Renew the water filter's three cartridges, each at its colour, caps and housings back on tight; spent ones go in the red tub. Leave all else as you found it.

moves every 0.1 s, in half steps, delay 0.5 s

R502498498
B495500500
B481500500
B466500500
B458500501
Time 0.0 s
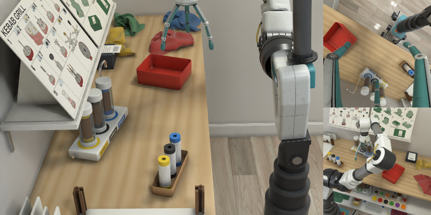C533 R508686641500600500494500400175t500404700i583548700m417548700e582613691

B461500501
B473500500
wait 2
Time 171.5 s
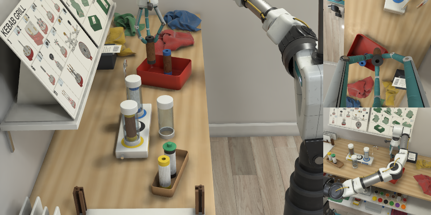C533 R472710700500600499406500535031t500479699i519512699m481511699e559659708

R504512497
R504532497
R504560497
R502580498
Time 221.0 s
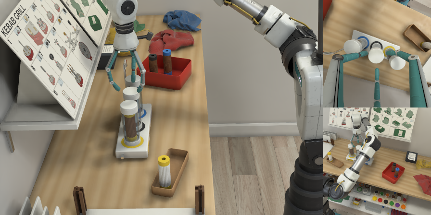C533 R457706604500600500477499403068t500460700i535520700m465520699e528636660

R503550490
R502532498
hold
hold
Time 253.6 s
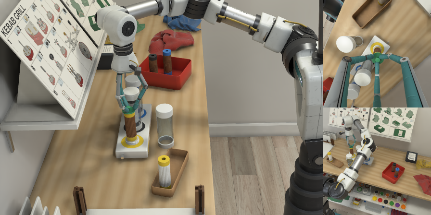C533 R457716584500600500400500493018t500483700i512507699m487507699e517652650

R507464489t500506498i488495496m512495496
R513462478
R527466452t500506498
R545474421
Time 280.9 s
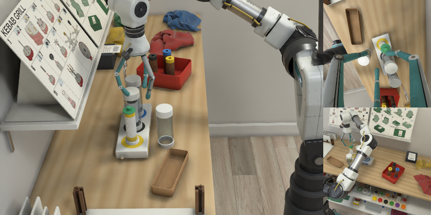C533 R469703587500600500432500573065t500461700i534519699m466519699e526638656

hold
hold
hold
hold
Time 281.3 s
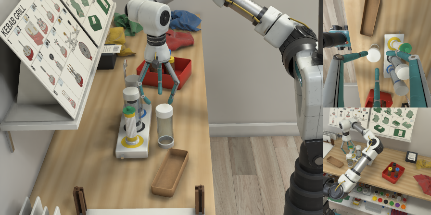C533 R483713590499600500414499551065t500461700i534519699m466519699e529641667

hold
R504516497
R504536497
R504550497
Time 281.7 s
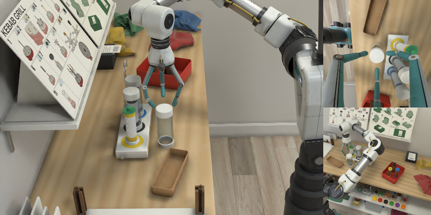C533 R486715591500600500412500547065t500461700i534519699m466519699e529642669

R502548498e493518505
R502532498
R502516498
hold
hold
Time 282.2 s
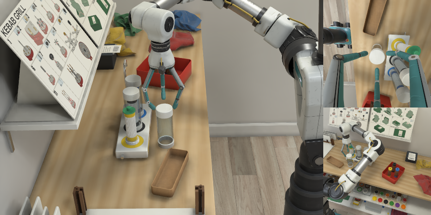C533 R486719591500600500412500548065t500461700i534519699m466519699e528643669

hold
hold
Rt500506500i496498501m504498501
hold
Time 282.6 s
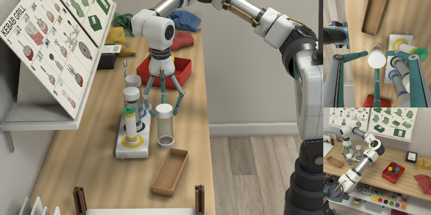C533 R486724591500600500412500548065t500461700i534519699m466519699e528645669

Rt500506499i496498500m504498500
Rt500504500i495498500m504497500
Rt500505499i495497499m506496499
Rt500508498i490494497m511493497
Rt500512497i486492496m515491496
hold
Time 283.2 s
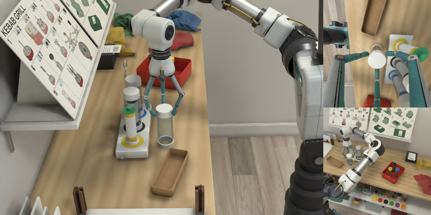C533 R486724591500600500412500548058t500465700i531518700m469518700e527645669

R502486498
R502468498
R502438498
R504408497
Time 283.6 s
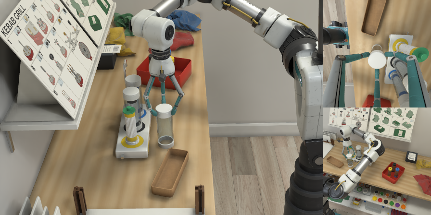C533 R486725591500600500412500548053t500468699i528516699m471517700e527645669

R499384496502490500500e516462488
R497370494502476500500e515458480
R489366493502462500500e510462472
R480366491500454500500e505464463
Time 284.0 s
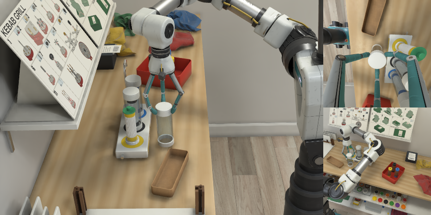C533 R486722591500600500412500548053t500468699i528516699m471517700e528645669

R466372491500450500500e497468452
R450380487500450500500
R427400482500450500500
R404430475502450500500
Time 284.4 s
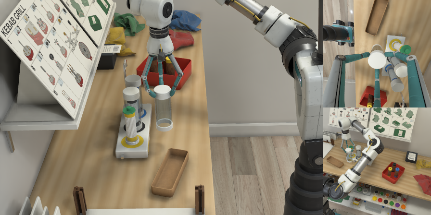C533 R485703591500600500409500541053t500468699i528516699m471517700e530639667

R393466473502450502500
R397494474502450502500
R423508483500460502500
R456514490500474502500
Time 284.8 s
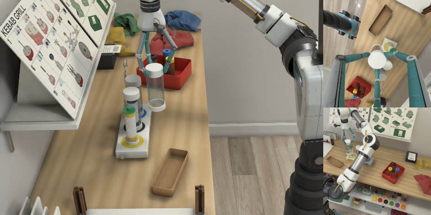C533 R478682589500600500401500513052t500468699i528516699m471517700e531633660

R481512497
hold
hold
hold
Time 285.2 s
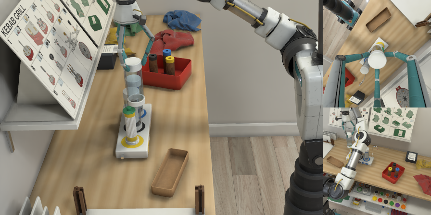C533 R461676585501600500401501484052t500468699i528516699m471517700e524634642

hold
hold
R501508496
R501520496
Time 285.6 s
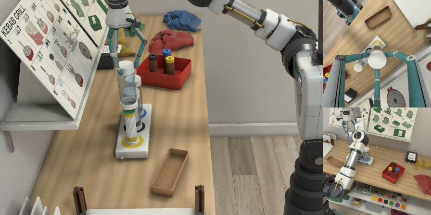C533 R457679584500600500403500477052t500468699i528516699m471517700e522636638

R501528496
R502532498
R502538498
R502552498500498502500e493518521
R502576498e490528530
R504598497500496500500e487538534
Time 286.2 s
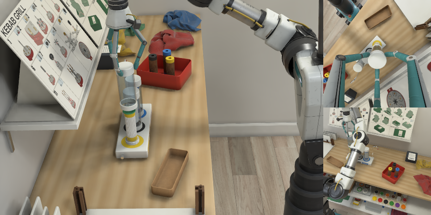C533 R457680584500600500403500477052t500468699i528516699m471517700e522637638

R504606497
R504602499500496500500
R504582499500496500500
R504558497
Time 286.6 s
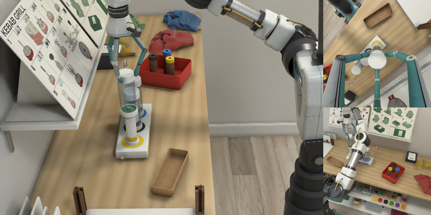C533 R457687584500600500403500476052t500468699i528516699m471517700e521639641

R504536497500496500500
R502524498t500510498i488492497m514490496
R504514497
hold
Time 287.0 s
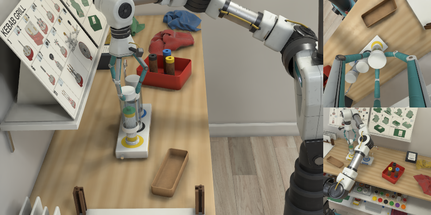C533 R457704584500600500403500475052t500468699i528516699m471517700e519646647

hold
hold
hold
R502498498500524500500t500513497i485492496m515490495
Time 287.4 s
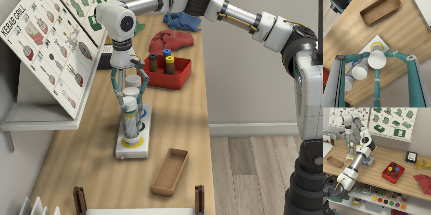C533 R457713584500600500404500472053t500468699i528516699m471517700e517649649

R502498498500550500500t500514497i484492496m517489495
R502498498500586500500e503490495
R502498498500614500500i483492496
R502498498500630502500
R502498498500638502500m516488495
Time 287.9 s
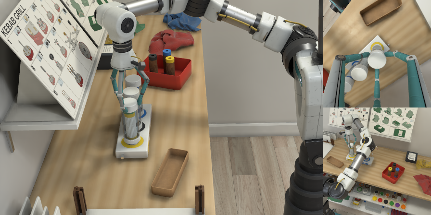C533 R457713584500600500404500472052t500468699i528516699m471516699e517650649

R502498498500640500500e507482495
R502498498500640500500
R502498498500640500500
R502498498500640500500
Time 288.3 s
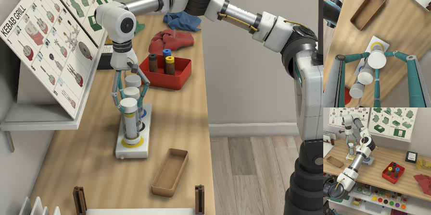C533 R457713584500600500401500513052t500468699i528515699m472517699e518648649

R502498498500640500500
R502498498500640500500e507482491
R504498497500640500500
R504498497500640500500
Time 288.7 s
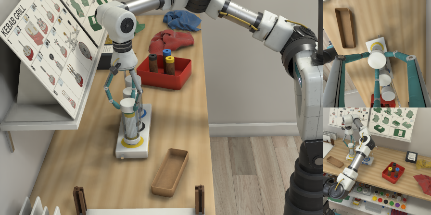C533 R457713584500600500440500580052t500468699i528516699m471516699e519645648

R504498497500640500500
R504498497500640500500e508480487
R504498497500640500500
R504498497500640500500e503490492
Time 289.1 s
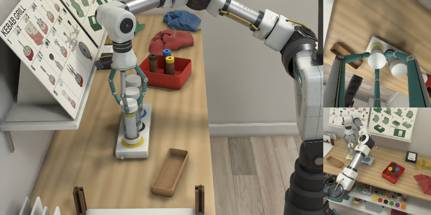C533 R457714584500600500517500599052t500468699i528516699m471516699e521642647

R502498498500640500500
R501498496500640500500e496506499
R501498496500640500500
R501498496500640500500e496506499
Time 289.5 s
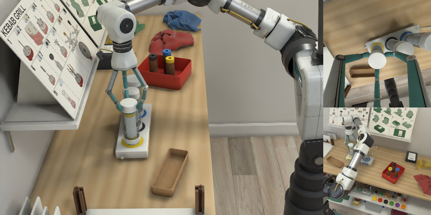C533 R457714584500600500583500556052t500468699i528516699m471516699e522639646

R502498498500640500500e496508503
R502498498500640500500
R502498498500640500500e496508503
R501496496500640500500
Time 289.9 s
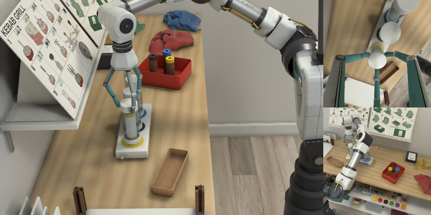C533 R457714584500600500598500478052t500468699i528516699m471516699e523636645

R501498496500640500500
R502496498500632502500
R502496498500594502500
R502496498500552500500
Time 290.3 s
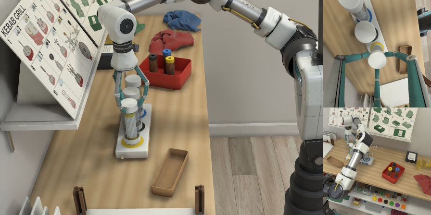C533 R457714584500600500551500414052t500468699i528516699m471517699e523636645

hold
hold
hold
hold
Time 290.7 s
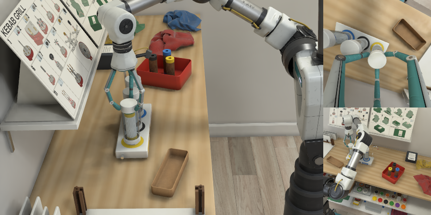C533 R457714584500600500474500403052t500468699i528516699m471516699e524635644

R502498498t500507499i492496498m508494498
R502498498500496502500t500501500i500500501m500500501
R502498498500486502500t500499500i501500500m499500500
R502498498500470500500t500499500i501501500m499501500
